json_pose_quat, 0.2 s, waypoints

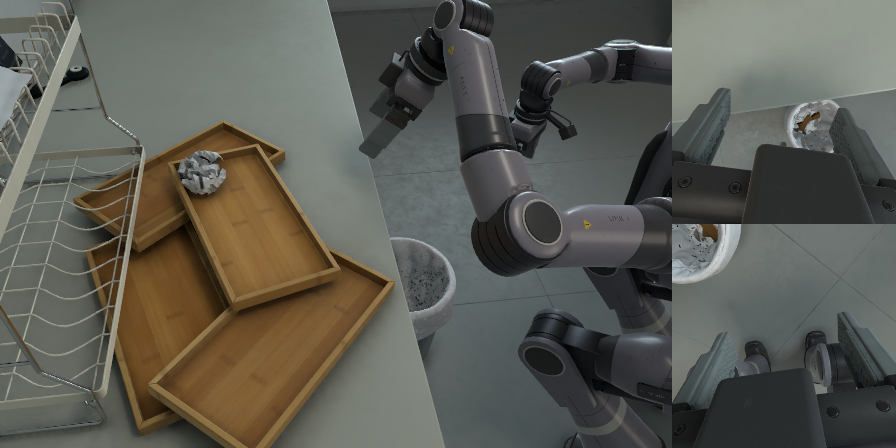R 398 -66 566, 0 0 -100, 0 -100 0, 94. L 499 364 858, 45 23 -86, 46 -89 0, 94. Camera 90 995 1391, 43 -56 -70, -79 -61 0
{"right": {"position": [0.398, -0.066, 0.566], "rotation": [0.000, 1.000, 0.000, 0.000], "gripper": 0.094}, "left": {"position": [0.499, 0.364, 0.858], "rotation": [0.059, -0.938, -0.227, -0.253], "gripper": 0.094}}

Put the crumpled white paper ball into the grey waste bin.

{"left": {"position": [0.521, 0.409, 0.876], "rotation": [0.071, -0.932, -0.224, -0.275]}}
